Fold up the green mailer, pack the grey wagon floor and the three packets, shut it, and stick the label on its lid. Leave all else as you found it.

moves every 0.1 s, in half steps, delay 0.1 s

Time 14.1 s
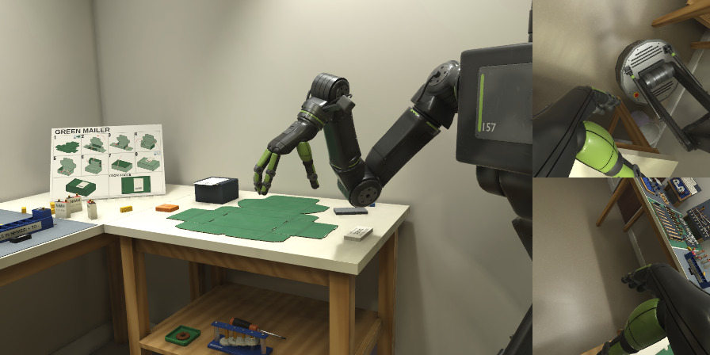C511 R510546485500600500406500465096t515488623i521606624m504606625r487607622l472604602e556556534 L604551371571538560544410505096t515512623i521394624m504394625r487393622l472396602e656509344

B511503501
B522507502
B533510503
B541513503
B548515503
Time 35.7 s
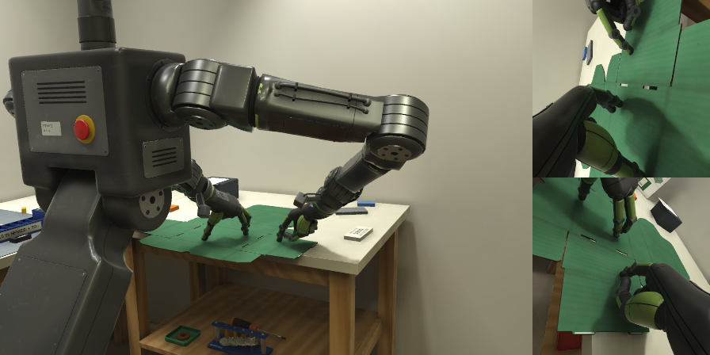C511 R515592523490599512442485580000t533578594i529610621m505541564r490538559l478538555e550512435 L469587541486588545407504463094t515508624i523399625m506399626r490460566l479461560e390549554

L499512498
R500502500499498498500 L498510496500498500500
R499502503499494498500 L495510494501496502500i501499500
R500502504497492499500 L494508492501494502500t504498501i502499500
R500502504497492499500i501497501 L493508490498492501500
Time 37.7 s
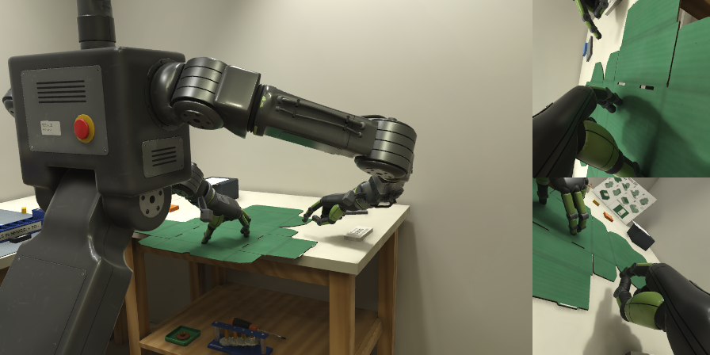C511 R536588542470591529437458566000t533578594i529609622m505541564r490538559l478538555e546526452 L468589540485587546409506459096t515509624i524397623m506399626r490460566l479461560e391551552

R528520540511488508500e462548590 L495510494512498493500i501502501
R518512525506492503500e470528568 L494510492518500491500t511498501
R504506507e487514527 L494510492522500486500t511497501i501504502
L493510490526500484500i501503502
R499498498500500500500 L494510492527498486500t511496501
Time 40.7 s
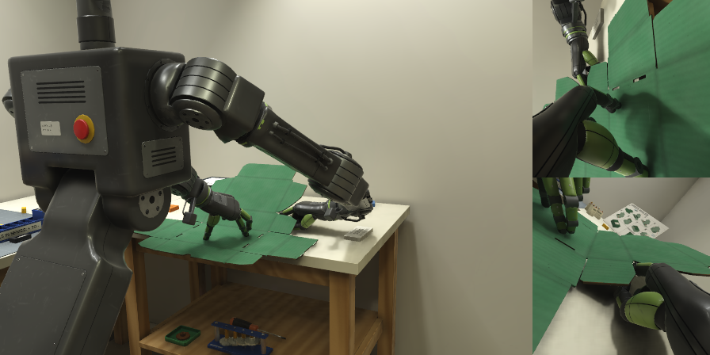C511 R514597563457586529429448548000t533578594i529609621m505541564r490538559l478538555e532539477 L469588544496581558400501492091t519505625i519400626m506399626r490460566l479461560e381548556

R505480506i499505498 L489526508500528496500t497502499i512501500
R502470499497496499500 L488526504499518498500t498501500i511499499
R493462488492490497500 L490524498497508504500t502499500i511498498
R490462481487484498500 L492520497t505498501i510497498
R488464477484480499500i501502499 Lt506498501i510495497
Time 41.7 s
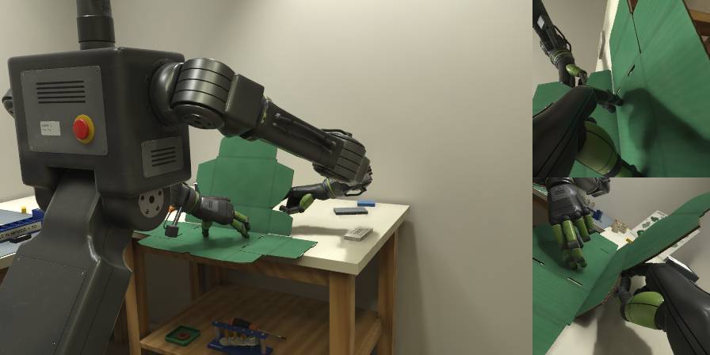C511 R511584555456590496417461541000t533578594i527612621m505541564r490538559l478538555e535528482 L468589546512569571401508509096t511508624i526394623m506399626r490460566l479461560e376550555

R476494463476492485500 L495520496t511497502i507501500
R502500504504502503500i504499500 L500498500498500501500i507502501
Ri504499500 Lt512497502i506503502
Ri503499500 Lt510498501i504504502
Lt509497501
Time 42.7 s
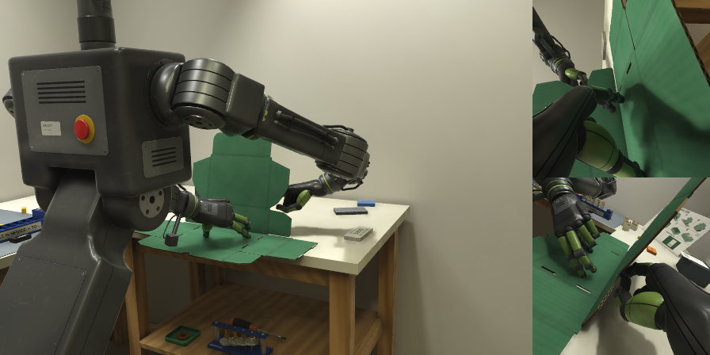C511 R510583552458590489416465541000t533578594i529610621m505541564r490538559l478538555e536528482 L469588545513565575401508510096t515509624i529395624m506399626r490460566l479461560e376550555

R488500477488492490500 L495518503i498507502
R484502470490494489500 Lt511494501i498507502
R481502469492498489500i502498501 Lt512493502i499508502
R481504467498502488500 Lt513493502
R478502471502506487500i502497501e526488455 Lt514492502i501508502
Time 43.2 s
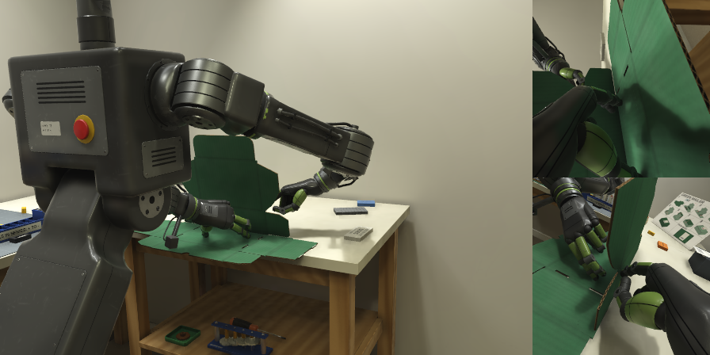C511 R507583546466592481412476542000t533578594i529612621m505541564r490538559l478538555e540526476 L469589545513565575401508510096t511510623i523397625m506399626r490460566l479461560e376551554

R483502480503504492500i502497501 Lt515492503
R492500493i501497501 Lt515491503
R509502513500496504500 Lt516491503
R524502533502494512500 Lt516491502i502508502
R527506538508500516500 Lt516491502
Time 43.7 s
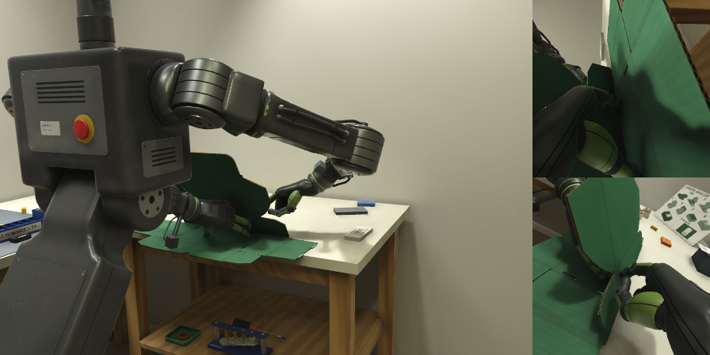C511 R506583545466593483413476543000t533578594i530610621m505541564r490538559l478538555e539526477 L469589545513565575401507510095t512509624i523398625m506399626r490460566l479461560e376550554

R521512532517506516500 Lt517491502
R518518525522512511500 Lt517490502
R517520523523516506500
R516520518524518503500 Lt517490502
R515520515523518501500i499500500 Lt518489502
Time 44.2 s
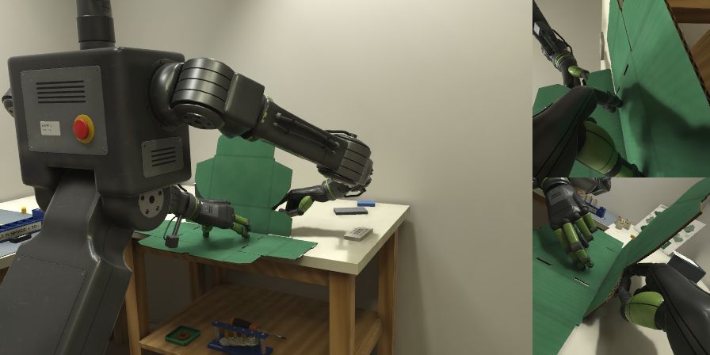C511 R512588554456590503420459545000t533578594i530608622m505541564r490538559l478538555e536532477 L469589545512565575401507510095t513509624i523399626m506399626r490460566l479461560e377550554

R507512510516512501500 Li503507501
Ri499501499
Ri500502499 Lt518488502
Lt519488502
Ri500501500
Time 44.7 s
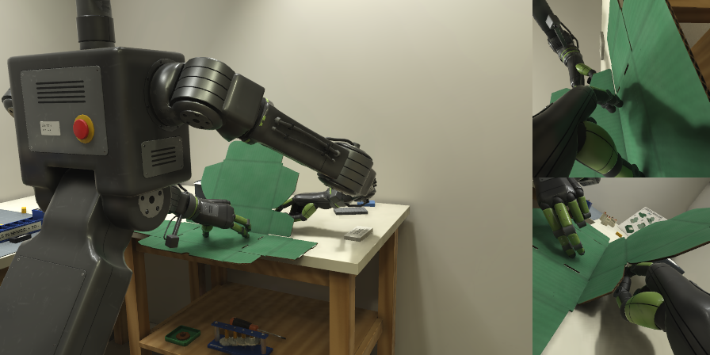C511 R514590556456589514424455546000t533578594i529610621m505541564r490538559l478538555e536534474 L469589545512565575401507510095t514509624i524399625m506399626r490460566l479461560e377550554

R504498498499502498500i500501500 Lt519488502
R532496479506508495500 L494502501t519487502
R564494458513516491500e536488427 L491488500496500497500
R578488443510522488500i500499500e540476409 L487480505488506502500
R570482436500526487500 L482478509477514508500i499497500
R555476437490526485500 L476478515472518510500t507497500i498494499
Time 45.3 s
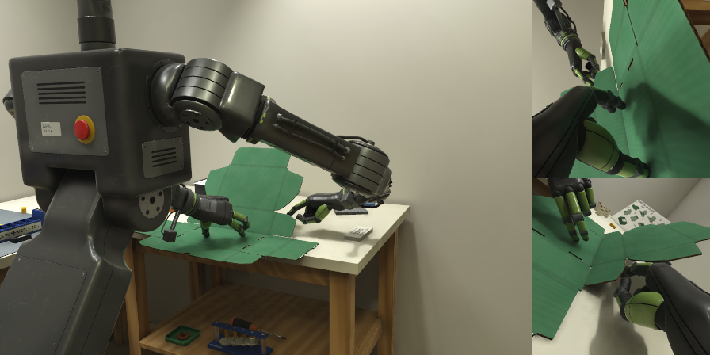C511 R528589547465591524427458554000t533578594i529610621m505541564r490538559l478538555e544530455 L467586546512570571401505513082t528499626i526405626m506399626r490460566l479461560e373545559

R539476441484526483500 L474480518470518511500t497503500
R514478445484526483500 L474484518471518513500t487509499i499497499
R491482444484528486500 L476486519471518513500t486509499
R466484436485530488500 L480490517469518514500t489507499
R449484432485532490500 L482494518470518516500
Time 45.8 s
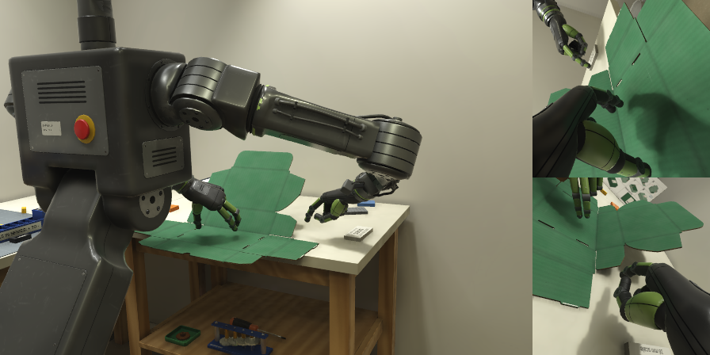C511 R534584530485597517440477576000t533578594i529609621m505541564r490538559l478538555e549516433 L461582550513588546404499529092t519506625i524399625m506399626r490460566l479461560e363528568

R439486428487530493500 L483498520472518515500e494434523
R437486427490530494500 L486504521471516513500
R435490432493526495500 L489508522473516512500
R436494439495522498500 L491510521475516513500
R439498448499518498500 L495506516479512511500
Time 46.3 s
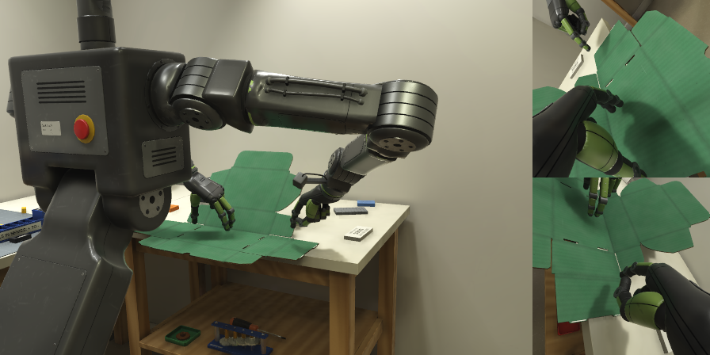C511 R518581511495599511461488591000t533578594i529609621m505541564r490538559l478538555e547504417 L457584555507598521411497545094t515508624i524399625m506399626r490460566l479461560e364514572

R445502464504512498500
R448504473508508498500
R448506478511508499500
R450508481512506498500
R451510485514506497500
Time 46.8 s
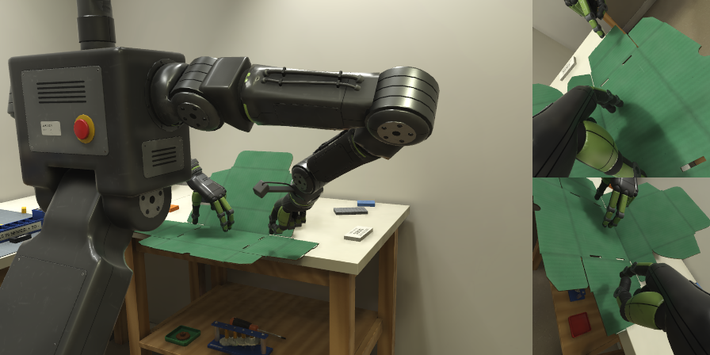C511 R503582502497599517470483594000t533578594i529609621m505541564r490538559l478538555e545503413 L457584557504599513413497549094t515508624i524399625m506399626r490460566l479461560e365514573

R453510488515506499500
R452512494519506497500
R445516499523508497500
R435516493524506499500e484570499
R426514480521504498500e478572496 L497498499
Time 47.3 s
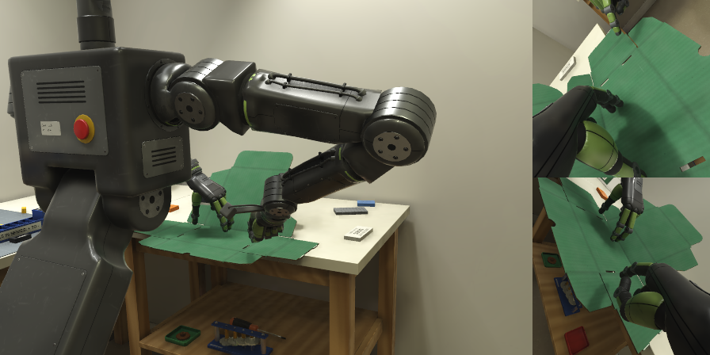C511 R490586501500594533476468592000t533578594i529609621m505541564r490538559l478538555e544516414 L457584557504599513413497549094t515508624i524399625m506399626r490460566l479461560e365514573

R423514470519504497500
R422514471517502498500
R422522476521502498500
R425532485529504499500
R426538492534502500500
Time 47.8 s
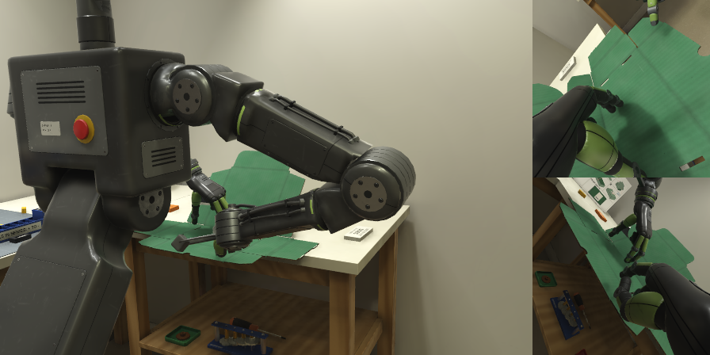C511 R471590495503587548478453586000t533578594i529609621m505541564r490538559l478538555e536532412 L457584557504599513413497549094t515508624i524399625m506399626r490460566l479461560e365514573

R427542495536502499500
R447530498527500499500
R475512500
hold
R502498499500500500500
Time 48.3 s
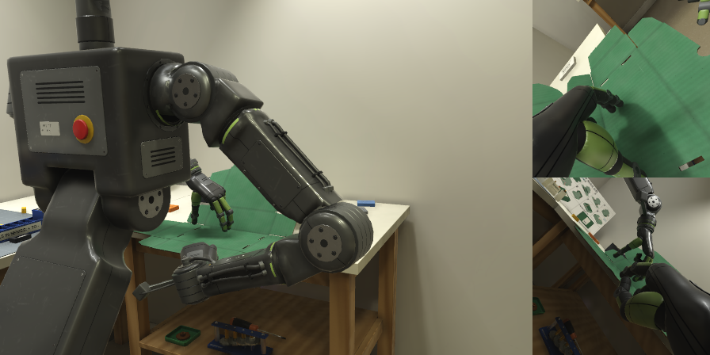C511 R456598495504573568480434572000t533578594i529609621m505541564r490538559l478538555e523549412 L457584556504599513413497549094t515508624i524399625m506399626r490460566l479461560e365514573

hold
Lt500499500i500501500m500501500
R501508502 L499500498499500498500t500495500i500506500m500504500
R502522504502500499500
R503530505 L502500499t500496500i500504500m500504500
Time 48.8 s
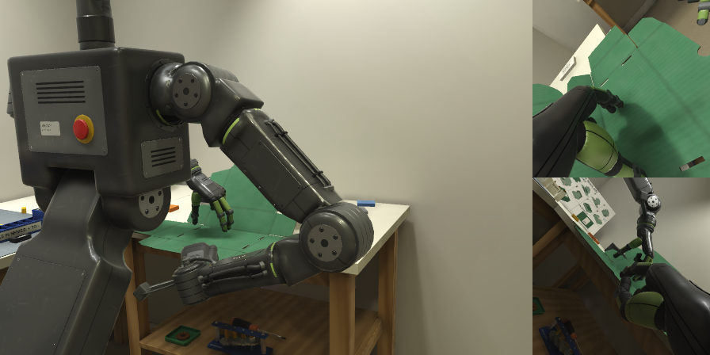C511 R457599495504573568480434572000t533578594i529609621m505541564r490538559l478538555e522550412 L457584556504599513413498549087t515504625i524403625m506402626r490460566l479461560e364514572

R505532509e498512517 L502500499499502498500t500497501m500502500
R507526512 L501508497t500490501i500505501m500505500r500499498l500500498
R509516518 L499516498t500497500i500502500m500501500r499500500l501500500
R511506521 L499518498t500494500i500504500m500503500r500500499l500500499
R511500521 L499516498t500505499i500498500m500499500r500500502l500500501
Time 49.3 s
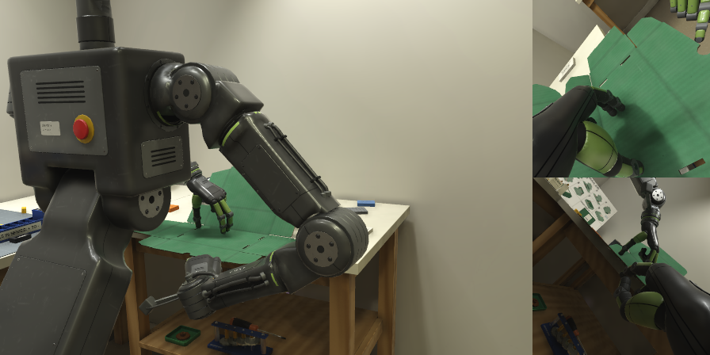C511 R459606498504573569480433572000t533578594i529609621m505541564r490538559l478538555e522552416 L457587556505599512413498549075t515497625i524408626m506406626r490460565l479461559e365516572

R508486516 L500512500r500500501
R505470509 L496518502i500496500
R505460506 L496520502i500495500
R506456508 Li500495499
R507456512i499503499 L497518499i501496499
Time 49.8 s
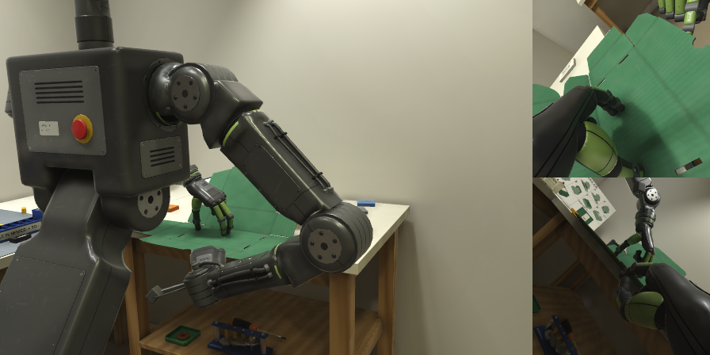C511 R461600501504573568479434572000t533578594i529606622m505541564r490538559l478538555e525549415 L458588556508599511413501550080t515501624i523407626m506406626r490460566l479461559e364517572

R509458518501502502500
R512460523498502505500i499506498
R517462527494500505500i499507498 Lt500499500i502497500
R519466531490500507500i499508497
R520468534487500509500i499509497
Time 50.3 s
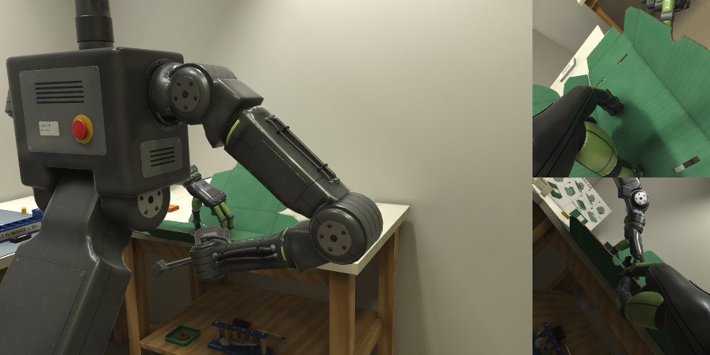C511 R463590506502575566481435574000t533578594i529605623m505541564r490538559l478538555e529545416 L458588556508599512413501549080t515501624i522406625m506406626r490460566l479461559e364517572

R521474536482502509500i499510497 Li503497500
R523478540480504508500
R522486542476504510500i498510496e523492544
R524492546473506509500i498506497
R523502544470510507500i498506497 Li504498501
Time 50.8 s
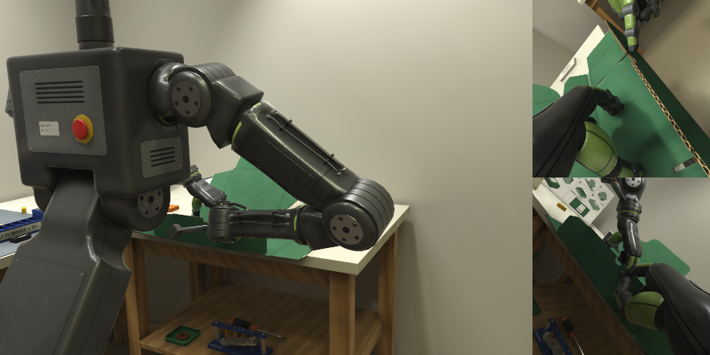C511 R468585514496584553486447583000t533578594i529611622m505541564r490538559l478538555e534543423 L458588556508599512413501549080t515500624i523405625m506406626r490460566l479461559e364517572

R521512541468514503500i498506497
R515512528476512501500i498505497
R507506514488506499500i498505498
R502500499499502498500i498505498
R494490485506500499500 Lt500501500i504500500
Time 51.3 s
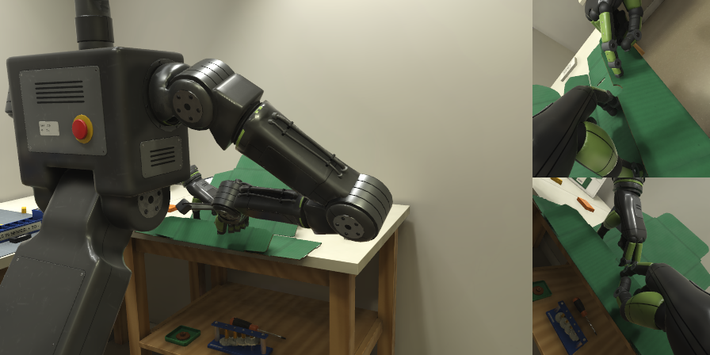C511 R471586521496593536493464593000t533578594i529611621m505541564r490538559l478538555e535544433 L458588557508599512413501549080t515500624i523404626m506406626r490460566l479461559e364517572

R488486473510500502500i498504498 Li504500499
R481490465511502503500
R477498460511504503500
R475502461510504506500i499499501e485506467
R472506460506506508500i500497502 Li503501500
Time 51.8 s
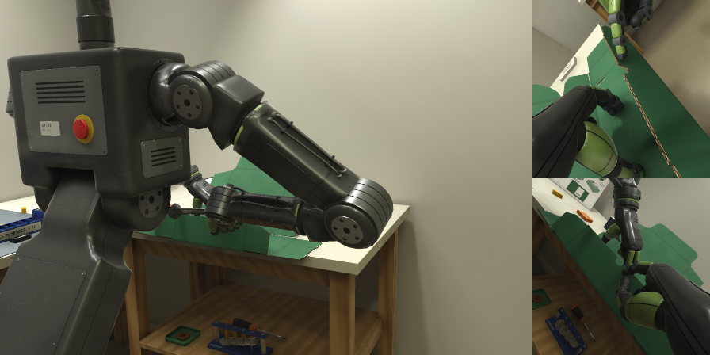C511 R466583513495589545495455589000t533578594i528616619m505541564r490538559l478538555e533545424 L458588557508599512413501549081t515501624i524405625m506406626r490460566l479461559e365517572

R470512459503510510500i500497502
R477504490497510511500i501496501 Lt499500500i503501501
R495490537490508512500i501497501
R504478568488508511500 Li504502501
R508476575486506512500e502522578 Li504502501
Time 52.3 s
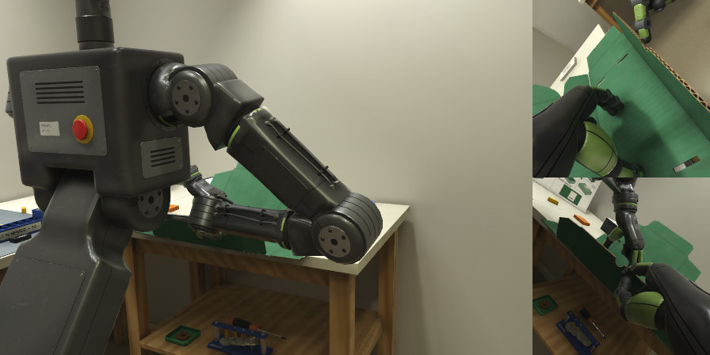C511 R461584512489589544506457590000t533578594i528608622m505541564r490538559l478538554e528551427 L458588557508599512413501549081t515501624i524405625m506406626r490460566l479461559e364517572

R521476561486506512500e517500566
R543478538488506511500e532472535 Lt500499500
R556478525488506511500
R559478518488506511500 Li503503500
R563480508488508511500 Lt500499500
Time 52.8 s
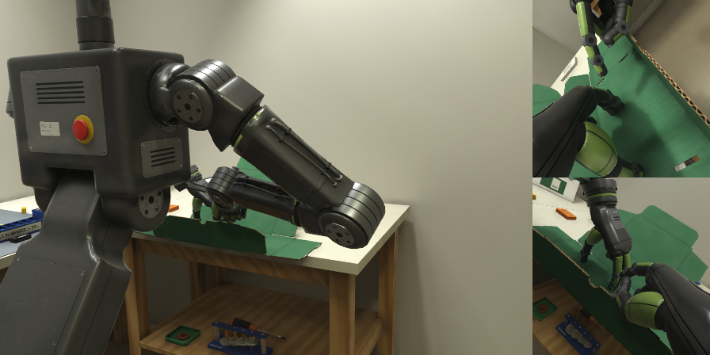C511 R469578524483592534514468594000t533578594i529610621m505541564r490538559l478538554e534547436 L458588557508599511413501549081t515501624i524405626m506406626r490460566l479461559e364517572

R567482490489508513500
R568482480489506513500 Li503503501
R570484474489506513500
R564484471489506513500
R552486461491508514500 Li502503501
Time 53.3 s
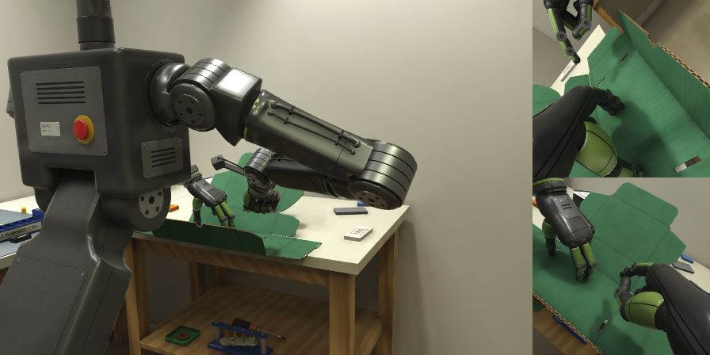C511 R487574522474593525523481595000t533578594i529610621m505541564r490538559l478538554e544528428 L458588557508599511413501549081t515501624i524405625m506406626r490460566l479461559e364517572

R545488456491508514500 Lt501499501
R539492454492506515500
R534492453490508519500
R527490448488512524500 Li501501500
R515488451485516528500 Lt500495500i500502500m500503500r500500499l500500499
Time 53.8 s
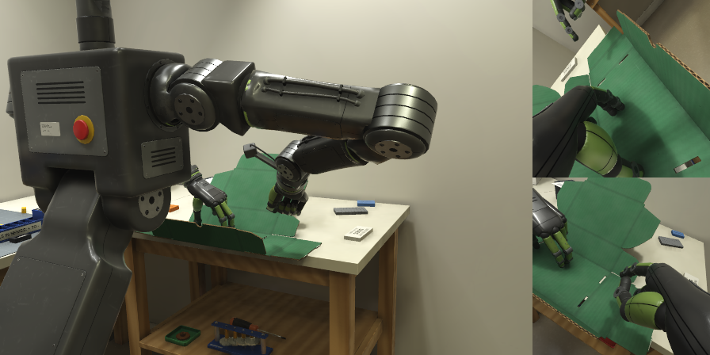C511 R499571510462590519532494595000t533578594i529610621m505541564r490538559l478538554e546506414 L459588556508599511413501549080t515501625i524406626m506406626r490460566l479461559e364517572

R502490461485516531500 Lt501490501i500504501m500505500r500500497l501500497
R492492472486514530500 Lt501489501i500505501m500505500
R485494481485514528500 Lt501491501m500502500r500500497l501499497
R500500504485514528500 Lt501495500i501504500m500499500r500500497
R529508534486512525500 Lt501498500i501503500m500498500l500500498
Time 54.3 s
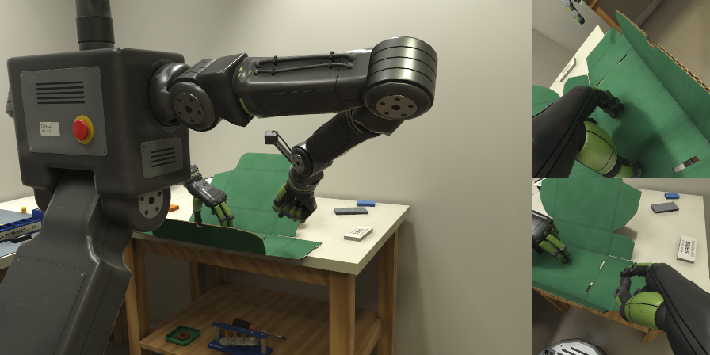C511 R499568500441579515544517588000t533578594i529610621m505541564r490538559l478538554e544493408 L458588556507599512413501549074t514497625i522405626m506411626r490460563l479461556e365517572

R549512555485510524500 Lt502500500m500497500r500499498l500499498
R557514570484510524500 Li502502501r500499499l500500499
R555514570484510524500 Lt501501500r500499501l500500501
R532508544490506516500 Lm500499500r500500502l500501502
Lt501501500r500500503l500501502
